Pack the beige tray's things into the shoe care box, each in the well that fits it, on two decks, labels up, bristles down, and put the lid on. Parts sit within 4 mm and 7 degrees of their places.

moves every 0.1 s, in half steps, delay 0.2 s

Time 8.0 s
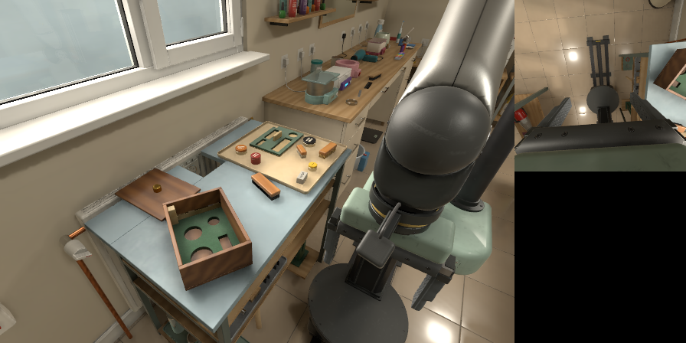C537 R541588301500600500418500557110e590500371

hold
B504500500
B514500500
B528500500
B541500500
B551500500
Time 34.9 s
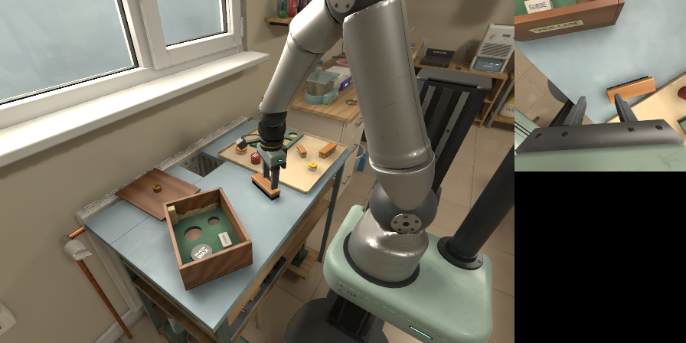C537 R516633418500600500463500593052e538506363

R569506578500498500500
R569508578501498499500
R569508578501496499500
R569506578
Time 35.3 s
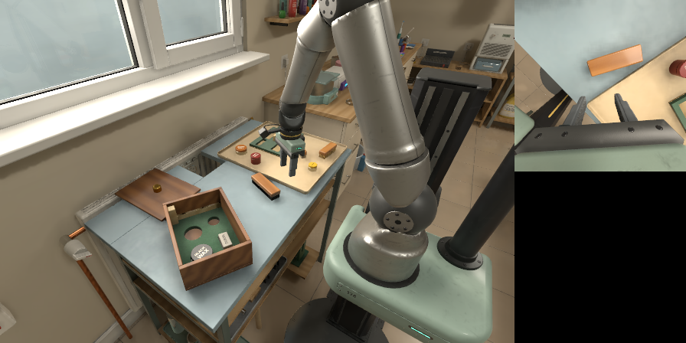C537 R530634433500600500461500592052e538509375

R569508578500498500500
R567514577500498500500
R562526571500498500500
R552538561
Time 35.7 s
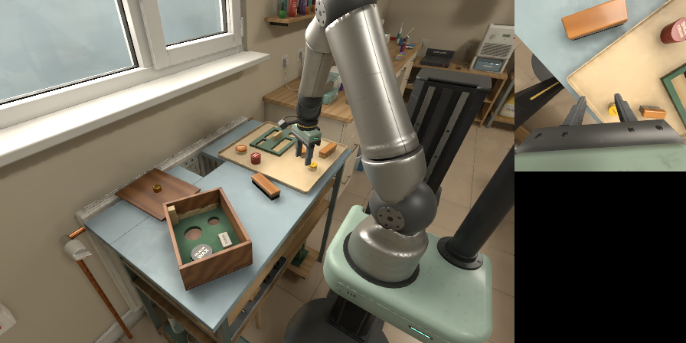C537 R547637453500600499459501591052e541514389

R532540536503498500500
R511534511
R500520500
R497506500500500500500
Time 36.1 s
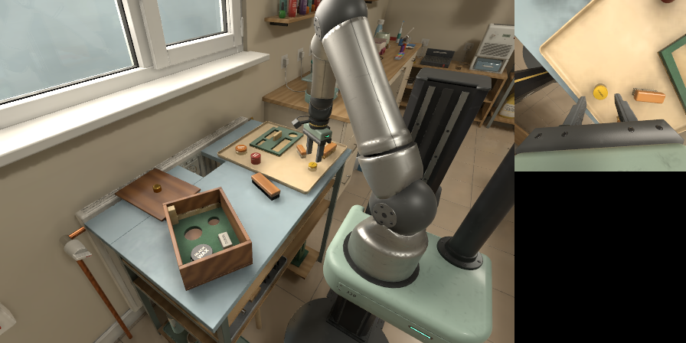C537 R555644461500600500458500591052e542521400

hold
R500500500
hold
hold
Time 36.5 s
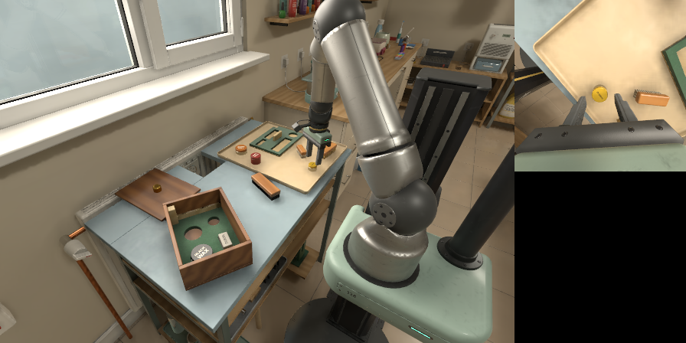C537 R555646461500600500458500591052e542521400

hold
R500518500
R500534500
R500532500e490518518
R500522500
R500512500
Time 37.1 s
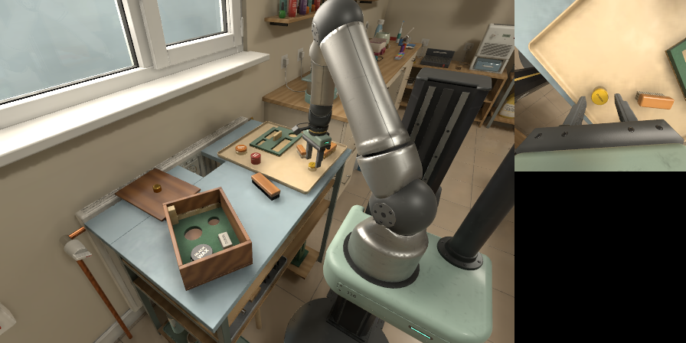C537 R555651461500600500458500591052e541524403

hold
hold
R500500500500500500471
hold
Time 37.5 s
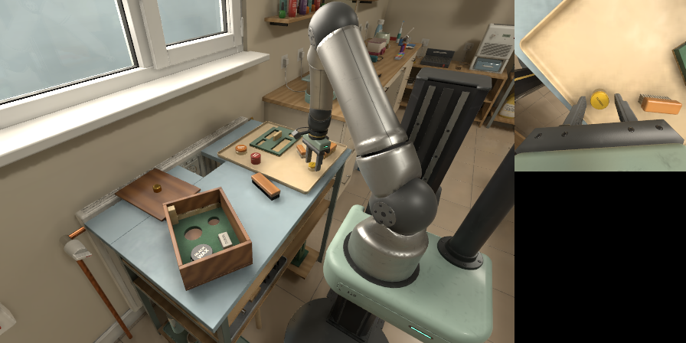C537 R555653461500600500458500591052e541525404

hold
hold
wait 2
R494480494
R486460489
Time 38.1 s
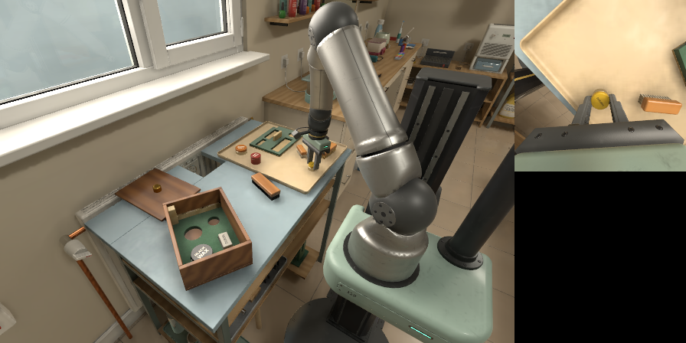C537 R555653461500600500458500591033e541525404

R465448470500498500500
R444448454
R431456442499496499500
R425470439499496499500
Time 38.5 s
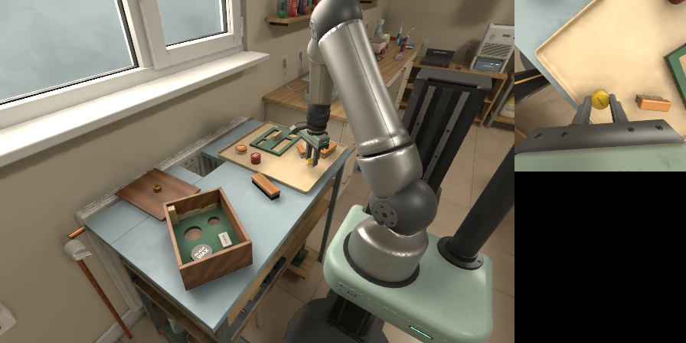C537 R549644456500600500457499590033e539518393

R423476436500496500500
R421478434
R421480434500498500500
R420482436500496500500
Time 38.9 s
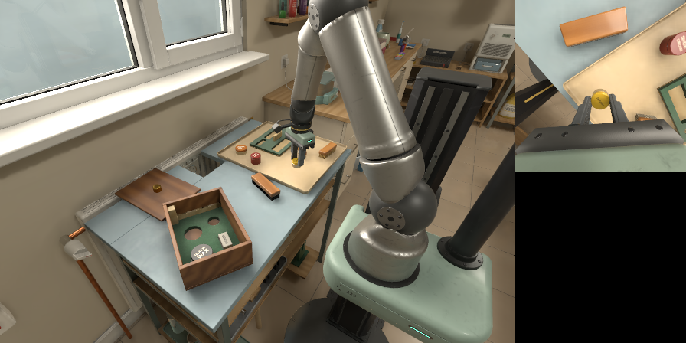C537 R530636441500600501454500589033e536511379

R421480434499496501500
R421480434499496501500
R421480434
R421480434499496499500
